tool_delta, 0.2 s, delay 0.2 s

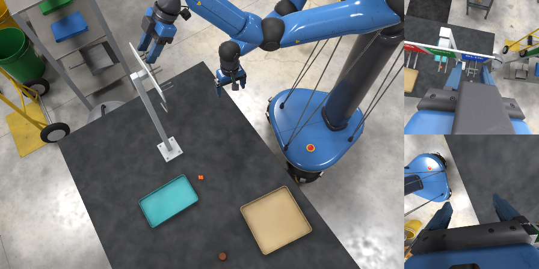R 1 1173 738, -1 100 -5, -93 -3 -37, 94. L -237 778 627, -53 79 -31, -50 0 86, 44. Camera 2155, -9 90 42, 100 10 0

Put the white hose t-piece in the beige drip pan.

R500500500 L500500504500501500497
